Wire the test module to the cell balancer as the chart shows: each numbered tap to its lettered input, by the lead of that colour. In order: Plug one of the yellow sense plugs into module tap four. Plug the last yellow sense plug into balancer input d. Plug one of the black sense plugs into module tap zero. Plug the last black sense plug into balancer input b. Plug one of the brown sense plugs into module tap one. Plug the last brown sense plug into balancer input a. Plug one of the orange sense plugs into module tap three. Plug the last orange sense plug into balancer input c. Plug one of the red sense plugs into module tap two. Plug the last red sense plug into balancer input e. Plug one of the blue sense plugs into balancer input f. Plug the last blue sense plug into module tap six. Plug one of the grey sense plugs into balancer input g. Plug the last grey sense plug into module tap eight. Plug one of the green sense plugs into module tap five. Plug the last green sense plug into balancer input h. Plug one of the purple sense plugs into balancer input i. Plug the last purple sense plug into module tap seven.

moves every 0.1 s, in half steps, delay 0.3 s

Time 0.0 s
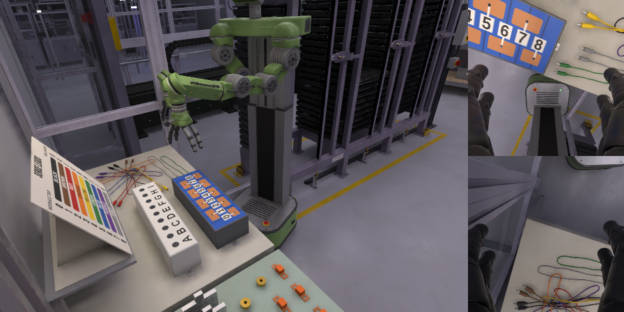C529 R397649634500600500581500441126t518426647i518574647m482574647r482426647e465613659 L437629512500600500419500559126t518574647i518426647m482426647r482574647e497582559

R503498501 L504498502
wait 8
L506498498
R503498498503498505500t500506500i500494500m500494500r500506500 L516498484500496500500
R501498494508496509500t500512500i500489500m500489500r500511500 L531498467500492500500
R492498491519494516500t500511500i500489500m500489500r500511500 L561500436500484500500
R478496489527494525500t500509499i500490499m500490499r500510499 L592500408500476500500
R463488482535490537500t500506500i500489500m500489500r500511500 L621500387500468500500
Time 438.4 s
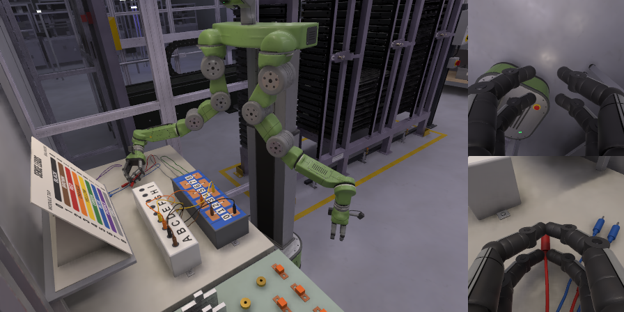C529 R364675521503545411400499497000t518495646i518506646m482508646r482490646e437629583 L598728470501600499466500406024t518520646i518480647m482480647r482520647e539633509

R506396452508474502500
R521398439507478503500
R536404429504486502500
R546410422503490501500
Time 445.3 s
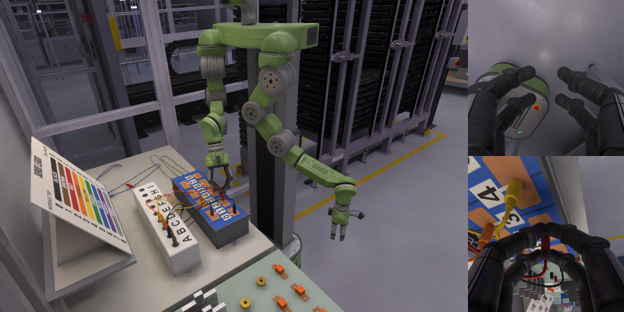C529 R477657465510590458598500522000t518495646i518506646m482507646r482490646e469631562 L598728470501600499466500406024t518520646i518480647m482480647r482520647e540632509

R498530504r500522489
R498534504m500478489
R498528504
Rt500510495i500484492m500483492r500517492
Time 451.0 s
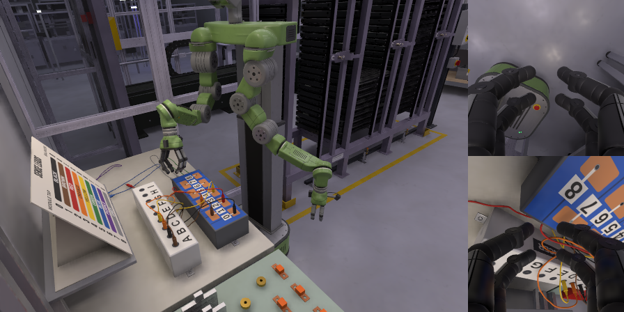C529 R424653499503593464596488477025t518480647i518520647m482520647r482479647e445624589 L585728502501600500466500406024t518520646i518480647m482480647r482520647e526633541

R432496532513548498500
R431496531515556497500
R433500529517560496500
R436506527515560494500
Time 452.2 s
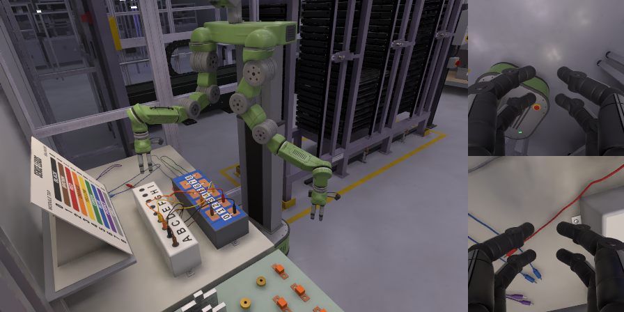C529 R387660515495600493528495404025t518480647i518520647m482520647r482479647e432614582 L585728503501600499466500406024t518520646i518480647m482480647r482520647e526632541

R436542520501556484500
R436544520500556486500
R442542518498550489500e454502497 Le500498500
R451538517496542491500
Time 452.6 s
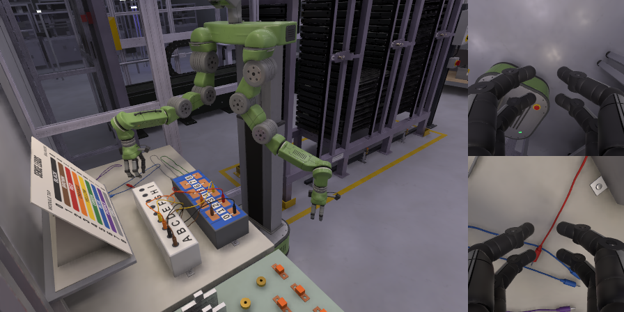C529 R374668519505600497486498401025t518480647i518520647m482520647r482479647e423610579 L585728503501600499466500406024t518520646i518480647m482480647r482520647e526632541

R464528515497528495500
R478518510498516497500
R491508504
R497500502498502501500
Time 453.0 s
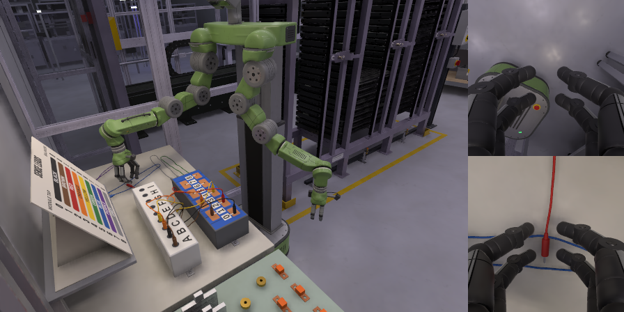C529 R362677522513599494453501411025t518480647i518520647m482520647r482479647e412609578 L584728503501600499466500406024t518520646i518480647m482480647r482520647e526632541

hold
hold
R501510502
R501520504
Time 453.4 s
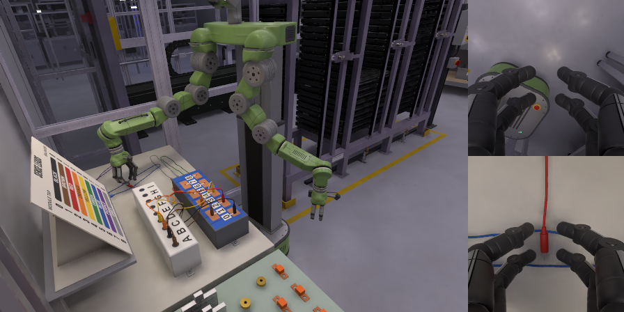C529 R360679523513599493449500414025t518480647i518520647m482520647r482479647e410609578 L585728503501600499466500406024t518520646i518480647m482480647r482520647e526632541

R502530506500502500500
R501532504
R502526503
R501516502
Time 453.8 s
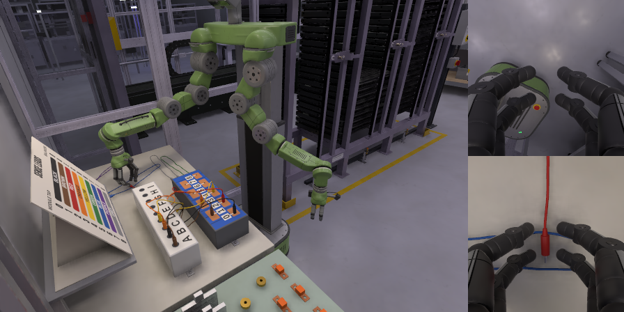C529 R360682523513599493449500414025t518480647i518520647m482520647r482479647e410610578 L585728503501600499466500406024t518520646i518480647m482480647r482520647e526632541

hold
hold
hold
Rt500504500i500497500m500498501r500502501
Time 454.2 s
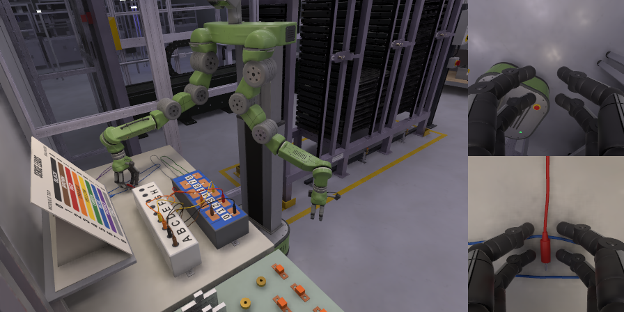C529 R360686523513599492449500414025t518480647i518520647m482520646r482479646e410612578 L585728503501600499466500406024t518520646i518480647m482480647r482520647e526632541

Rt500506500i500495500m500496501r500504501
Rt500506500i500495500m500496500
R502506503t500506500i500495500m500494500r500506500
Rt500506500i500495500m500494500r500506500
Rt500506500i500495500m500495500r500506500
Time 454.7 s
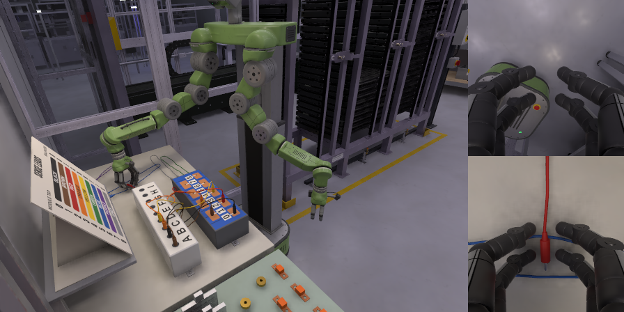C529 R360686523512599492449500414019t518483647i518518647m482519647r482480647e410611578 L585728503501600499466500406024t518520646i518480647m482480647r482520647e526632541

Rt500506500i500495500m500495500r500506500
Rt500506500i500495500m500495500r500505500
Ri500495500m500499500r500501500
Rt500506500i500495500
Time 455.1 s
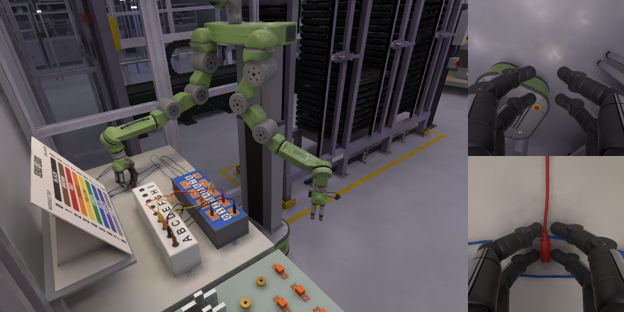C529 R360686523512599493449500414004t518491647i518511647m482512647r482485647e409611578 L585728503501600499466500406024t518520646i518480647m482480647r482520647e526632541

Rt500505499i500494499
Ri500493499
Ri500492499
Rt500506498i500493497m500496499r500504499
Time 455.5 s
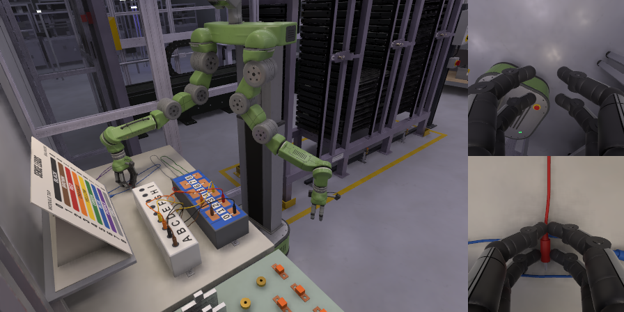C529 R360686523512599492449500414000t518496648i518509648m482512647r482486647e410612578 L585728503501600499466500406024t518520646i518480647m482480647r482520647e526632541

Rt500510495i500488493m500490496r500510496
Rt500514493i500482490m500484493r500516493
Rt500514493m500484493
Rr500515494
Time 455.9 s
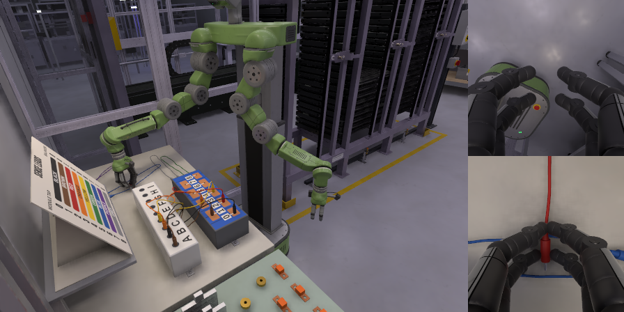C529 R360686523512599492449500414000t518496648i518508648m482512647r482486647e410612578 L585728503501600499466500406024t518520646i518480647m482480647r482520647e526632541

hold
hold
hold
hold
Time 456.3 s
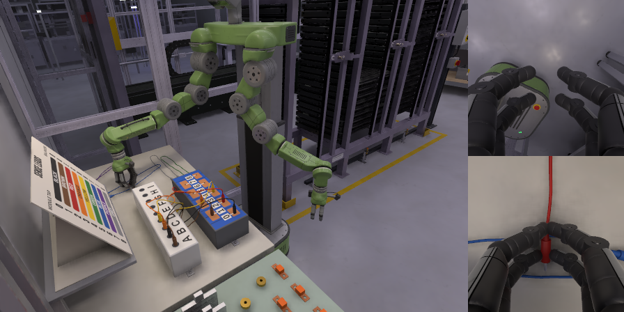C529 R360686523512599492449500414000t518497647i518507648m482511646r482488646e410612578 L585728503501600499466500406024t518520646i518480647m482480647r482520647e526632541

hold
R502496503
R502488503
R502476503
R501470502
R502478503
R501490502
hold
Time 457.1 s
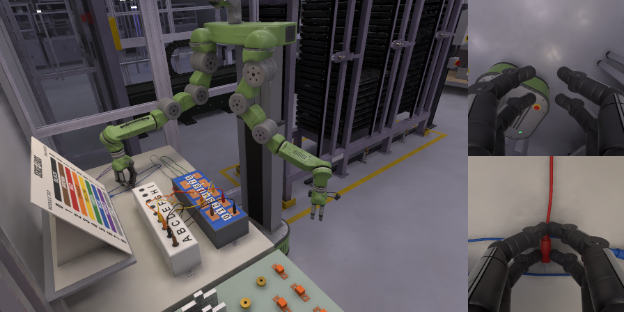C529 R360684523513599492449500414000t518497647i518508648m482511646r482488646e410611578 L585728503501600499466500406024t518520646i518480647m482480647r482520647e526632541

hold
hold
hold
hold
